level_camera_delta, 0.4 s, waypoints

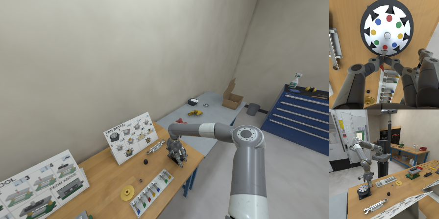R 68 789 558, -1 100 1, 76 1 -64, 0, tips 0 -12 176, 30 98 175, 0 9 178, -30 101 175. Base. Camera 878, 0 54 84, 100 0 0

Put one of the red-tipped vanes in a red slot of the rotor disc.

R500499500501501500507t500495500i500501500m500505500r500502500
